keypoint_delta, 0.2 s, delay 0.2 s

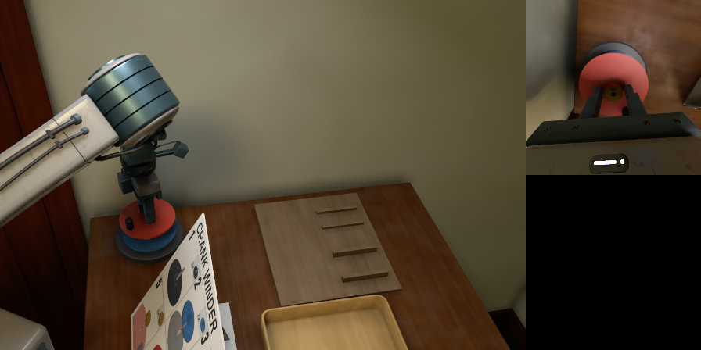R -223 835 840, 0 100 0, 46 0 -89, 38. Base. Camera 924, 2 65 76, 100 -3 0

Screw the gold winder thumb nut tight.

R500500500515500466484500535 B500500500
